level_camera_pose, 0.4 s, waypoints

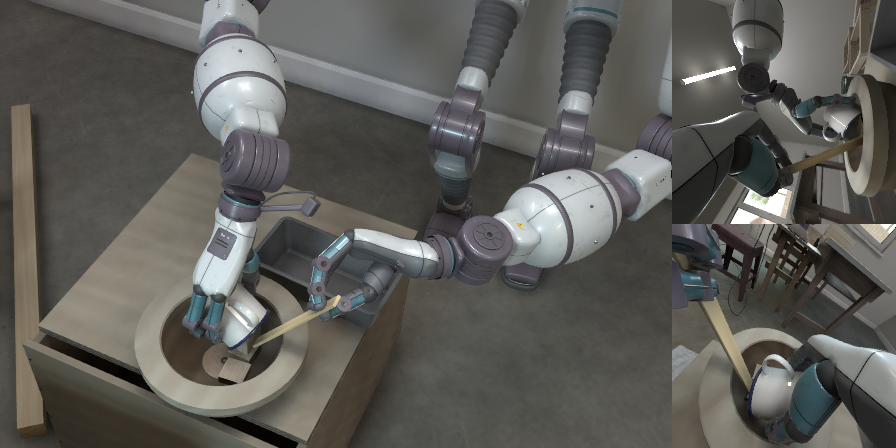R -115 1029 811, 3 100 7, -53 8 -85, 74, tips 22 10 153, 30 106 155, 6 104 155. L 29 918 740, -64 28 -72, 72 54 -43, 0, tips 22 -47 153, 29 -68 154, 6 -66 154. Camera 1483, 4 71 70, 100 -5 0
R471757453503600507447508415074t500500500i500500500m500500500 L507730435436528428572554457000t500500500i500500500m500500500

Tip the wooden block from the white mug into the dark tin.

R471757453503600507447508415060t502529497i500481499m500491498 L508731435433524430563568463000t501480492i501512496m501508496
